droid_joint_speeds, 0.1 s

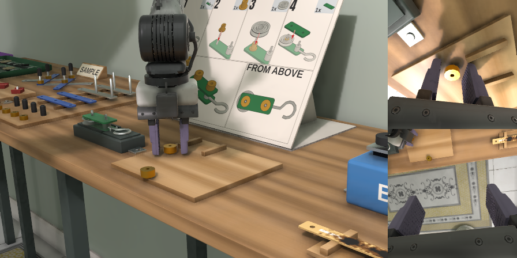R joints 41 16 -61 99 -123 84 -28, 446 36 306, -5 40 -92, 100 5 -3, 94. L joints -3 33 -46 93 22 -67 3, 266 235 23, 0 0 -100, 63 78 0, 34. Torso joints 635. Camera 940 -272 291, -74 61 -28, 65 76 -4

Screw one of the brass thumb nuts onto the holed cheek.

[0.00, 0.00, 0.00, 0.00, 0.00, 0.00, 0.00, 0.00, 0.00, -0.01, 0.00, -0.01, 0.00, 0.01, 0.00, 1.00, 0.000]
